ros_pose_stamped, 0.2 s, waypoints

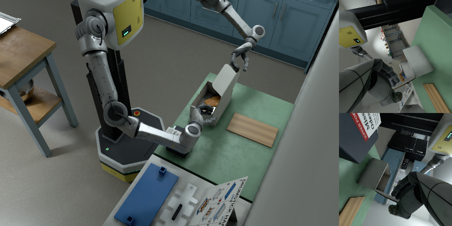R 664 -127 189, 49 79 -37, -85 53 0, 23, tips 15 31 134, 25 70 135, 6 70 135, -11 70 131. L 658 240 189, 51 -77 -38, 83 55 0, 24, tips 15 -30 134, 25 -71 135, 7 -70 136, -12 -69 132. Base. Camera 1003 -1066 1449, -33 53 -78, 86 51 -1
right_pose: {position: {x: 0.6637, y: -0.1266, z: 0.1894}, orientation: {x: -0.400, y: 0.726, z: 0.271, w: 0.489}}
right_gripper: {position: 0.0228}
right_thumb: {thumb_x: 0.0153, thumb_y: 0.0307, thumb_z: 0.1343}
right_index: {index_x: 0.0248, index_y: 0.0697, index_z: 0.1355}
right_middle: {middle_x: 0.0064, middle_y: 0.0698, middle_z: 0.1353}
right_ring: {ring_x: -0.0112, ring_y: 0.0697, ring_z: 0.1314}
left_pose: {position: {x: 0.6583, y: 0.2400, z: 0.1894}, orientation: {x: 0.391, y: 0.731, z: -0.264, w: 0.492}}
left_gripper: {position: 0.0239}
left_thumb: {thumb_x: 0.0152, thumb_y: -0.0303, thumb_z: 0.1341}
left_index: {index_x: 0.0246, index_y: -0.0712, index_z: 0.1352}
left_middle: {middle_x: 0.0067, middle_y: -0.0697, middle_z: 0.1355}
left_ring: {ring_x: -0.0118, ring_y: -0.0685, ring_z: 0.1317}
base: {forward: 0.0000, left: 0.0000, turn_left: 0.000}

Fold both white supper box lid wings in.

right_pose: {position: {x: 0.6638, y: -0.1116, z: 0.1895}, orientation: {x: -0.400, y: 0.726, z: 0.271, w: 0.489}}
right_gripper: {position: 0.0147}
right_thumb: {thumb_x: 0.0163, thumb_y: 0.0347, thumb_z: 0.1343}
right_index: {index_x: 0.0248, index_y: 0.0647, index_z: 0.1355}
right_middle: {middle_x: 0.0065, middle_y: 0.0648, middle_z: 0.1353}
right_ring: {ring_x: -0.0113, ring_y: 0.0647, ring_z: 0.1314}
left_pose: {position: {x: 0.6584, y: 0.2251, z: 0.1892}, orientation: {x: 0.392, y: 0.731, z: -0.265, w: 0.492}}
left_gripper: {position: 0.0161}
left_thumb: {thumb_x: 0.0162, thumb_y: -0.0344, thumb_z: 0.1342}
left_index: {index_x: 0.0246, index_y: -0.0672, index_z: 0.1352}
left_middle: {middle_x: 0.0067, middle_y: -0.0646, middle_z: 0.1355}
left_ring: {ring_x: -0.0118, ring_y: -0.0625, ring_z: 0.1317}
